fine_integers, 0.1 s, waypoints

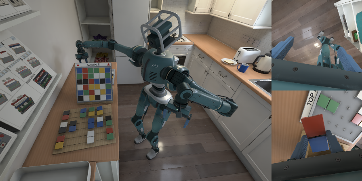R 410 -632 222, -2 0 -100, -100 -7 2, 46. L 271 401 296, 0 0 -100, 34 -94 0, 110. Base. Camera 749 637 876, -49 -61 -62, -80 60 4
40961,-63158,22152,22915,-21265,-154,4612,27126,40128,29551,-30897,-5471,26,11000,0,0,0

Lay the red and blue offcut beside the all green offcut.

40700,-63785,16238,20308,-23769,-96,3812,27168,40040,29606,-30945,-5232,14,11000,-35,23,-2
